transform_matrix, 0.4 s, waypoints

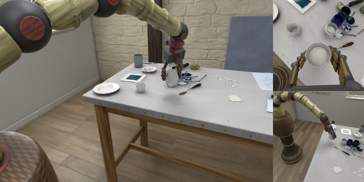R 915 -189 138, 37 24 -90, 73 -68 12, 73. Camera -60 -502 537, 79 43 -43, 45 -89 -6
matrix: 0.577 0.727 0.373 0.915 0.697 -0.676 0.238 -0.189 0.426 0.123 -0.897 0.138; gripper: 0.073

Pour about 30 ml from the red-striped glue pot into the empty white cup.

matrix: 0.433 0.853 0.292 0.918 0.870 -0.480 0.111 -0.118 0.235 0.206 -0.950 0.137; gripper: 0.068
